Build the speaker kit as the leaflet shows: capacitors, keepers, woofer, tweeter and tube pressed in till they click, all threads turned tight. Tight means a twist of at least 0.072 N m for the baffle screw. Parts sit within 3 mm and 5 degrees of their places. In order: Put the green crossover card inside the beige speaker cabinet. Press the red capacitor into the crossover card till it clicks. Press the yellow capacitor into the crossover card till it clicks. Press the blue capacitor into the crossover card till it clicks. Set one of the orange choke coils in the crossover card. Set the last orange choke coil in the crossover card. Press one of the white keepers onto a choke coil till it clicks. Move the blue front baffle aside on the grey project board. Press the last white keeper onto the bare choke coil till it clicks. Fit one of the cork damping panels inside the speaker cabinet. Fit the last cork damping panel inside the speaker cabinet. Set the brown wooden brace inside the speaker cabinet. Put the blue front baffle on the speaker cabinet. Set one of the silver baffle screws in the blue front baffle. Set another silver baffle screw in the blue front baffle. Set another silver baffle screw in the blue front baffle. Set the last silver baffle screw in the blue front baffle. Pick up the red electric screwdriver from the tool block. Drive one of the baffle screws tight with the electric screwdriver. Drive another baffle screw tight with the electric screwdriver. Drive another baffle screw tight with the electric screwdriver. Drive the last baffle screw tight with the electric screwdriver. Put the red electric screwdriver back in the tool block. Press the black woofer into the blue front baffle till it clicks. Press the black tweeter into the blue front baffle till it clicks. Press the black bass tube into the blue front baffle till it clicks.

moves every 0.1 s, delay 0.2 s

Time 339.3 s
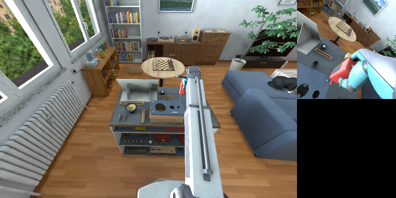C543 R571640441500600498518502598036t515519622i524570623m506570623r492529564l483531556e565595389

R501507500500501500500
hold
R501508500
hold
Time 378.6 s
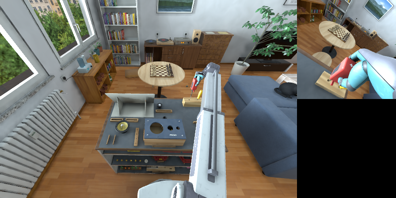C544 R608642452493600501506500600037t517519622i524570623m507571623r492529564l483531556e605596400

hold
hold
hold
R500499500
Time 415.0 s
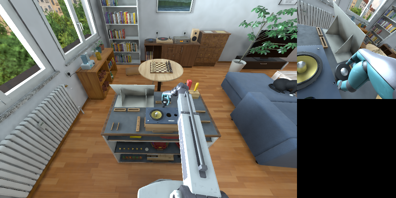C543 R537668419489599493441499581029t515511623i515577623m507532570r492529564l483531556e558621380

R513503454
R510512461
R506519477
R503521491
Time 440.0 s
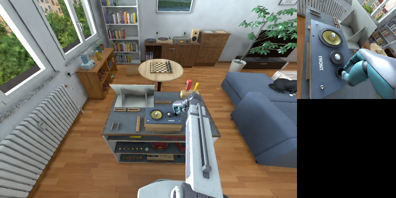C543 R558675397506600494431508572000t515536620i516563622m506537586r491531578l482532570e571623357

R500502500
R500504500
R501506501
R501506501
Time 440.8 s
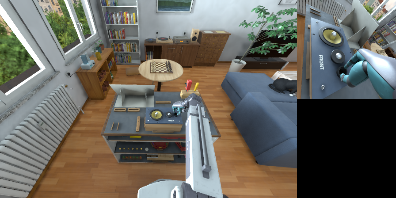C543 R558678397506600495431508572005t515531622i516564623m506536587r491531579l482532570e571625357

R500510501
R500512501
R501513501t501499500
R501501501
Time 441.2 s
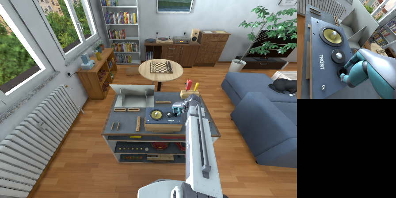C543 R558678397506600495432508572004t515531622i516564623m506536587r491531579l482532570e571626358

hold
Ri499501500
Rt500501500i499502500
hold
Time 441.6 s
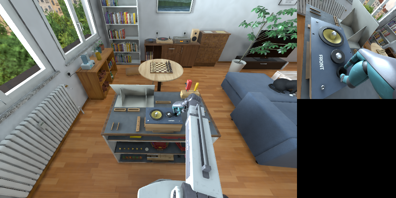C543 R558678397506600494432508572005t515530622i516563622m506536587r491531579l482532570e571625358

hold
R500490500t500497500i499505500
R500477497t500493500i499510500
R500467489t500490500i500511500
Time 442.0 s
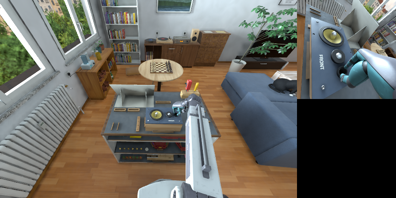C543 R558678397506600495431508572005t515530622i515564622m506536587r491531579l482532570e571625357

R499462481t500489500i500510500
R498461476t500489500i501509500
R498462474t500489500i500509499
R498469478t500489500i500510499
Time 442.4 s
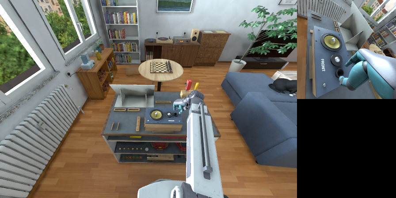C543 R558665392506600495431508572020t515521622i515576623m506536587r491531579l482532570e570615352

R499478484t500491500i500508499
R500489492
R500497498
Ri500501500
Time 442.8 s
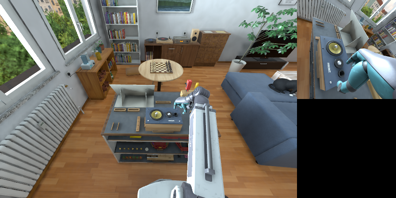C543 R557652382507600495431508572039t515508622i515588622m506536587r491531579l482532570e569604343

hold
hold
hold
hold
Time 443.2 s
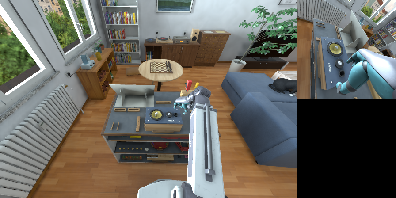C543 R556651381506600495431508572043t515505622i515590622m506536587r491531579l482532570e569604343

hold
hold
hold
hold
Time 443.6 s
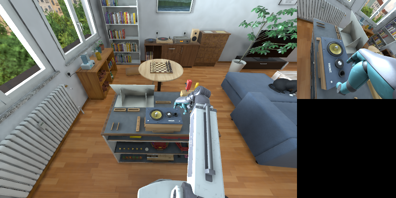C543 R556651381506600494431508572043t515505622i515590622m506536587r491531579l482532570e569604343

hold
hold
hold
hold
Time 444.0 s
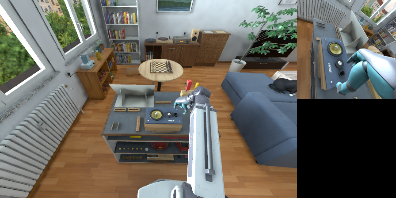C543 R556651381506600494431508572043t515505622i515590622m506536587r491531579l482532570e569604343

done
